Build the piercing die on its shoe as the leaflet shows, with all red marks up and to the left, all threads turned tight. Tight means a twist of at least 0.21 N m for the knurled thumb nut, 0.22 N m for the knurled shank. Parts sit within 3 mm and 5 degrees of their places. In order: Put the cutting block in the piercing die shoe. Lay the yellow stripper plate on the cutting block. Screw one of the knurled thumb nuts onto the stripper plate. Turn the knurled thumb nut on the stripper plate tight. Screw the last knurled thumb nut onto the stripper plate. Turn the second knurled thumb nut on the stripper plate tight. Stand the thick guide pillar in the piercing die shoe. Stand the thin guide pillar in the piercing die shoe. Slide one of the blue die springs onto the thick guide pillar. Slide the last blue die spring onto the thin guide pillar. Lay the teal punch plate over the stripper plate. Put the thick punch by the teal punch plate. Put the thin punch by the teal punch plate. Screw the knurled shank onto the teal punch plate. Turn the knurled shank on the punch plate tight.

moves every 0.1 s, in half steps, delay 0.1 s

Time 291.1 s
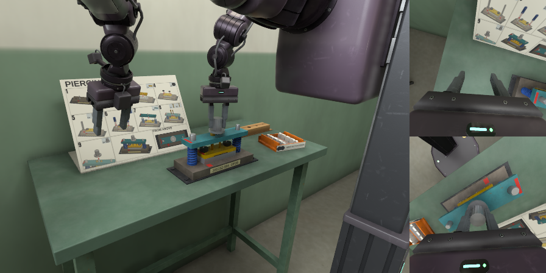C520 R511565453500600500401500487031e557441480 L441556408475594523567500574060e465477320

R503498500499598502500
R503498500499598502500
R503498500500596500500
R504498501500596500500
R504498501500598500500e501526516
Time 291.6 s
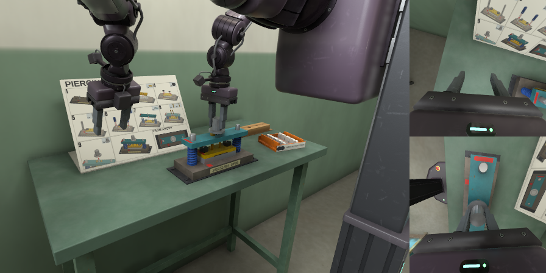C520 R511565453500600500430500572031e559449488 L441556408475594523567500574060e465477320

R504498501500598500500
R504498501502596501500
R504498501502596501500
R503498500500598500500
R504498498500598500500e500524510
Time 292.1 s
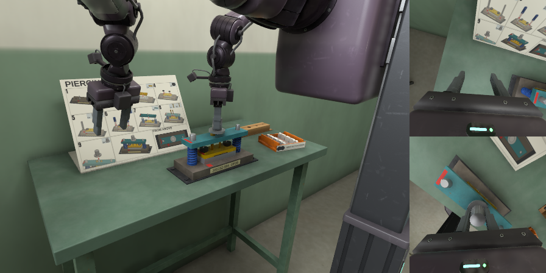C520 R511565453500600500516500599031e560457494 L441556408475594523567500574060e465477320

R504498498502598501500
R504498498502598501500
R503498500500596500500
R503498500500596500500
R503498500500596500500e499522504
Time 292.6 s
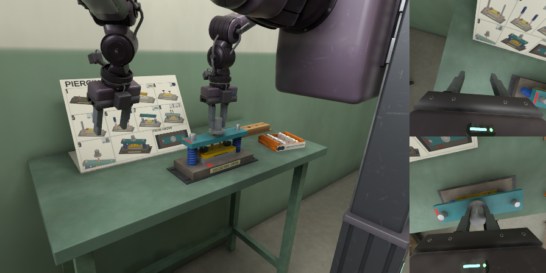C520 R511565453500600500589500545031e561464497 L441556408475594523567500574060e465477320

R504498498500586500500
R504498498502576501500e495494494
R504498498500572500500
R503498500500570500500e497502498
R503498500500572500500e496492495
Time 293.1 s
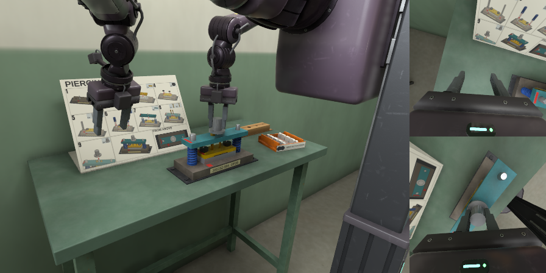C520 R511565453500600500596500470031e562467498 L441556408475594523567500574060e465477319

R503498500500574500500
R503498500502574501500e499510502
R503498502500568500500e498500499
R503498500499532502500e497482493
R503498500500494503510
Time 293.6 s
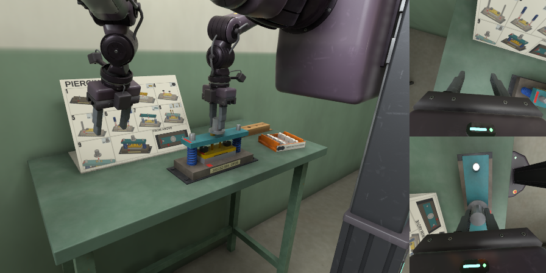C520 R511565453501600500561500421031e561467498 L441556408475594523567500574060e465477320

R503498500502488501500
R504498501500494500500
hold
hold
hold
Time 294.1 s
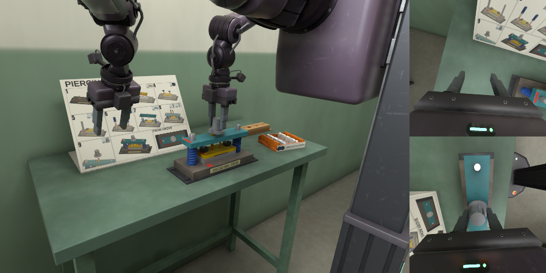C520 R511565453500600500566500425041e561464497 L441556408475594523567500574060e465477320

hold
hold
R501498498
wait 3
R503480500
R503462500500498500500
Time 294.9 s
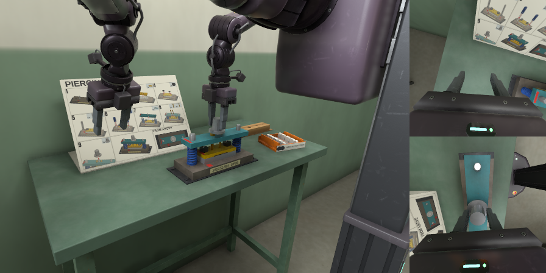C520 R511565453500600500566500425041e561464497 L441556408475594523567500574060e465477320

R504450501503490500500
R511446505504482498519
R528456522503474495500e520454497
R547472541506468495500e533442499
R559480552506466495500e543450506
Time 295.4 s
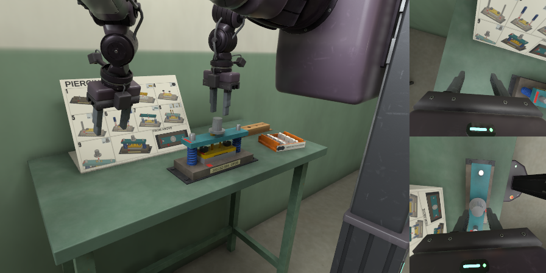C520 R514553455502600503575500434041e565455497 L441556408475594523567500574060e465477320

R565484554507466493500
R564488555508466496500
R564492555508466496500
R564496555508466496500
R564500555510466497500e557486513
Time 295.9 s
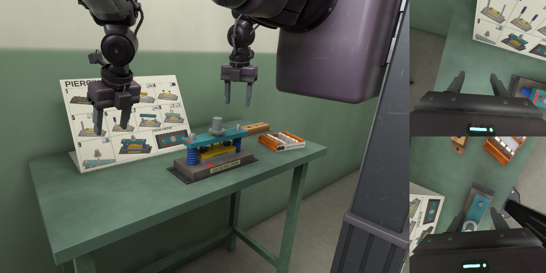C520 R530549470504599511592500462060e580446501 L441556408475594523567500574060e465477320

R563502557510466497500e560486513
R563502557510466497500e566498517
R563502557510464500500e577512520
R563504557510464500500
R561506556510466500500
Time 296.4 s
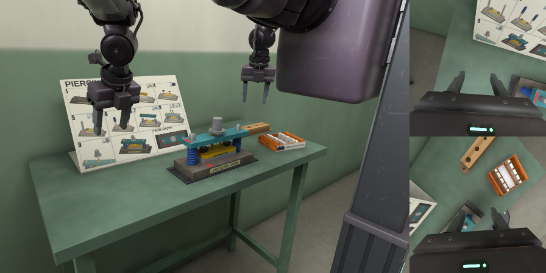C520 R547550485501598521600500495060e599445506 L441556408475594523567500574060e465477320

R561510553510466500500
R561512553509466501500e615552508
R559512552509466501500e631580502
R557514551510466503500e638602485
R552516547509468504500e631604463
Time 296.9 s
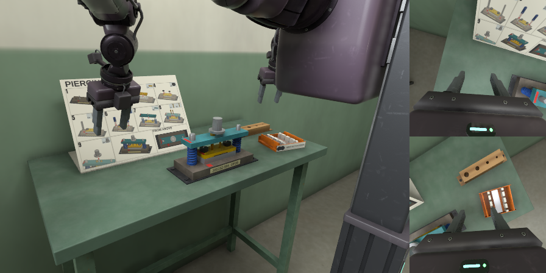C520 R564553502491595528595500531060e638464507 L441556408475594523567500574060e465477319

R543514536506476502500e599578457
R528508522504484501500e560552467
R512504511503492500500
hold
hold
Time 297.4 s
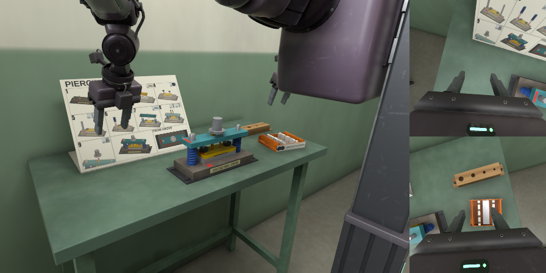C520 R573556509484594530589500546060e654477499 L441556408475594523567500574060e465477320

R501498498
hold
hold
hold
hold
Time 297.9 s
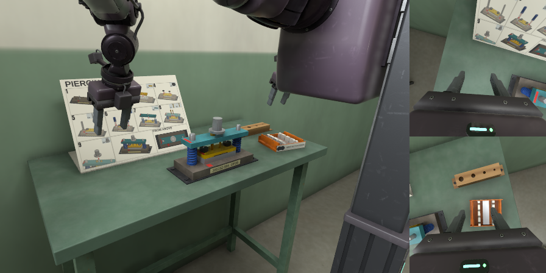C520 R572556509485594530589500546060e654476499 L441556408475594523567500574060e465477320

hold
hold
hold
hold
hold
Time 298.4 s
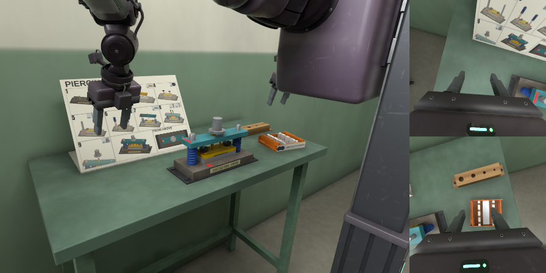C520 R572556509485594530589500546060e654476499 L441556408475594523567500574060e465477320

hold
hold
hold
hold
hold
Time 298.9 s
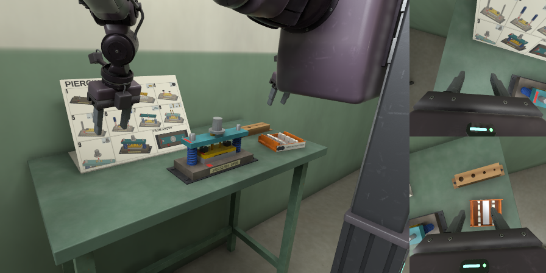C520 R572556509485594530589500546060e654476499 L441556408475594523567500574060e465477320

done
